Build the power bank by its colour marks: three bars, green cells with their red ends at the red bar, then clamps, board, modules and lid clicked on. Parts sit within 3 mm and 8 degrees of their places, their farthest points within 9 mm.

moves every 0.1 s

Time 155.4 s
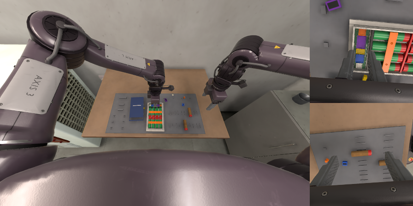C558 R570623329500600500499500400080e619535278 L501650342500600500500500400022e447536313 E500558

L499499499500500500478
hold
hold
hold
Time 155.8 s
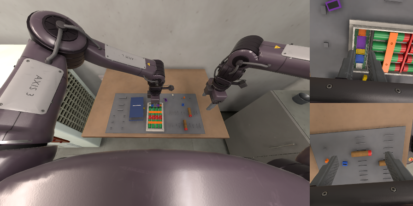C558 R570623329500600500499500400080e619535278 L501649342500600500500500400022e446536313 E500558

hold
hold
hold
hold
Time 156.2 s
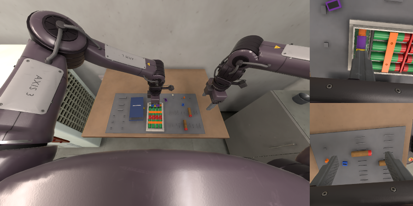C558 R570623329500600500499500400080e619535278 L501649342500600500500500400000e446536313 E500558

L499503499
L499509499
L499511499
L499509499e501511502
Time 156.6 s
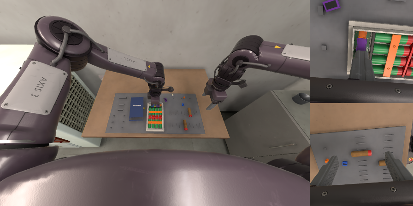C558 R570623329500600500499500400080e619535278 L501653342500600500500500400000e447538314 E500558

L499505499e500510502
L499502498
hold
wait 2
L499505499
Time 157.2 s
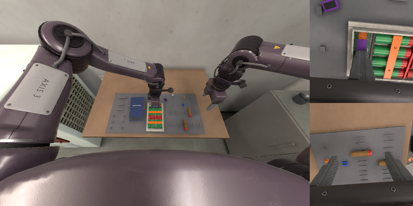C558 R570624329500600500499500400080e619535278 L501654342500600500500500400000e447540314 E500558

L499509499
L499513499
L499516499e502516502
L499517499
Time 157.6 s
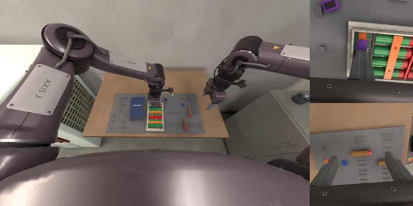C558 R570623330500600500499500400080e619535280 L501655344500600501500501400000e447542316 E500558

hold
hold
L499503499
L499489499500500500540
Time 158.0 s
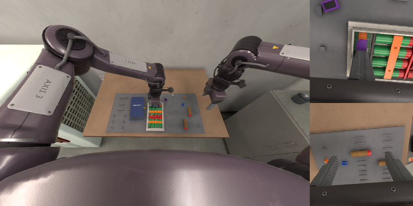C558 R570624330500600500499500400080e619535280 L501655344500600500500500400000e447542316 E500558

L498480499500499500540
L496477497500497499540
L491479496501489499540
L485483497501479500540
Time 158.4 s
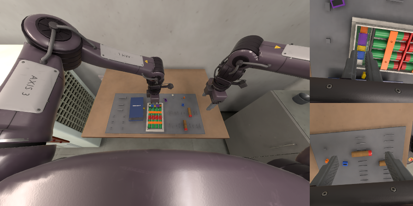C558 R570623329500600500499500400080e619535278 L499646342500600500508500400020e442537313 E500558

L478490500500468500540
L472497501499460500540
L470501500499457500540
L470500500500456500536
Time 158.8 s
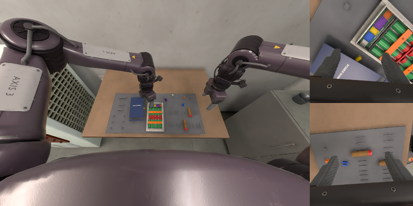C558 R570623329500600500499500400080e619535278 L488644343500600500561499420078e430539312 E500558

L470499499500455501500
L470499499500455501500
L472500499500458500500e476507493
L475500500500464500500e480503493
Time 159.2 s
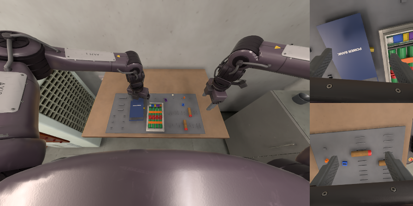C558 R570623329500600500499500400080e619535278 L476644343500600500597500476100e417543309 E500558

L481500500500473501500
L489500499500483501500
L495499499500492500500
hold
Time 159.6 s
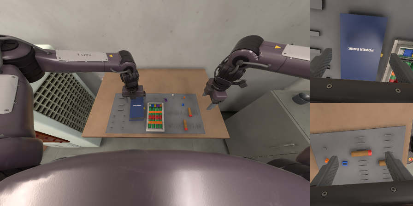C558 R570623329500600500499500400080e619535278 L470644343500600500600500505100e413544308 E500558

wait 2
L499500499
hold
L499500498
hold
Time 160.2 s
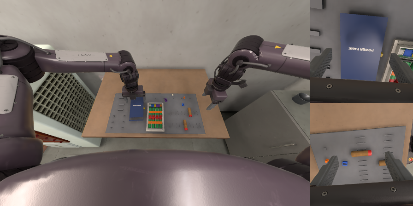C558 R570623329500600500499500400080e619535278 L470644343500600500600500505100e413544308 E500558

hold
L500500499
hold
L499501498
L499505493
L499510487
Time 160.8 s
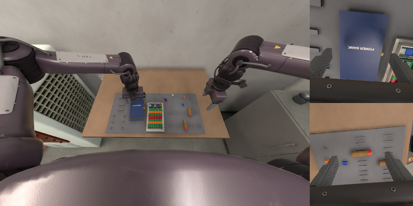C558 R570623329500600500499500400080e619535278 L470646341500600500600500505100e413544308 E500558

L499513484
L500513485
L500512490
L499511496
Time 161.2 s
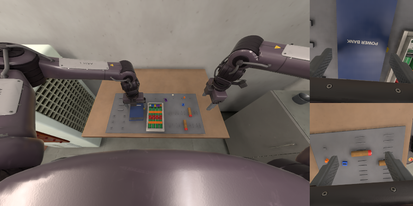C558 R570623329500600500499500400080e619535278 L470651336500600500600500505100e412547308 E500558

L499509499
L499507499
L500503499501500500500
hold
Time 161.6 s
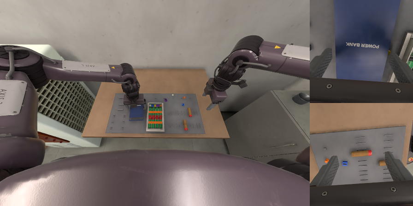C558 R570623329500600500499500400080e619535278 L471654336500600500600500505100e412549308 E500558

L499499499
L499500499500500500484
hold
hold
L499499499
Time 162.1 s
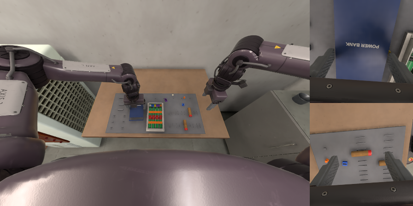C558 R570623329500600500499500400080e619535278 L470654336500600500600500505088e412549308 E500558

hold
hold
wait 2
L499493499
L499486499
